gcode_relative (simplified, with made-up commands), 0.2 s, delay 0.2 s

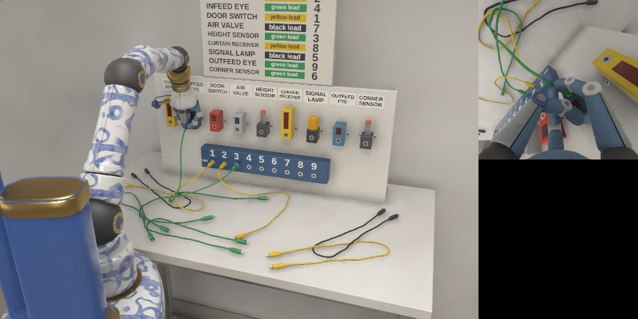R 649 -137 221, 29 -4 -95, 95 -13 30, 15, tips 0 28 100, 8 -3 141, -7 -6 140. Base. Camera -869 -344 781, 91 2 -41, 2 -100 -2

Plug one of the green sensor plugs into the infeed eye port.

G91 G1 X0.0 Y0.0 Z0.0 A0.0 B0.0 C0.0 S10.6
